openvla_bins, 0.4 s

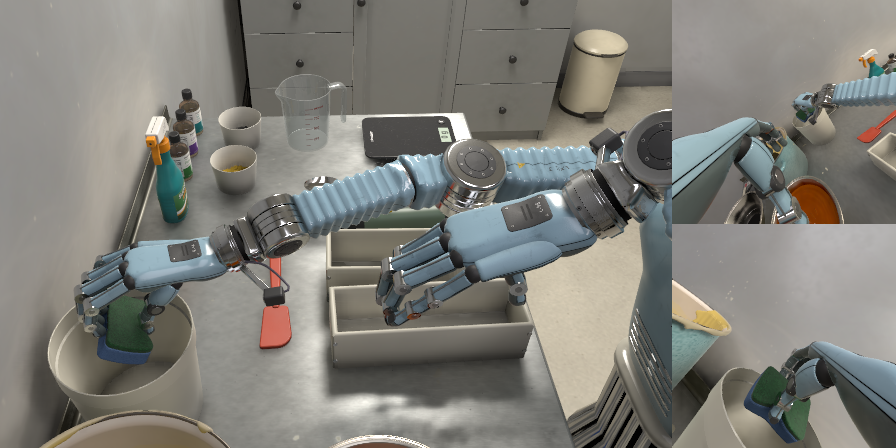R -283 134 842, -41 77 49, -85 -13 -51, 46, tips 16 57 128, 25 119 127, 6 120 128, -11 116 123, -28 117 106. L 124 75 660, 1 74 67, 100 -2 2, 108, tips 16 -23 126, 25 -155 127, 6 -155 127, -11 -156 122, -28 -156 103. Camera 870, -1 -74 -67

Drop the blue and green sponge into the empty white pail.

128 134 133 128 128 128 170 129 113 128 128 143 128 128 141 128 128 144 128 128 144 128 128 128 128 128 128 128 255 128 128 128 128 128 128 128 128 128 128 128 128 128 128 128
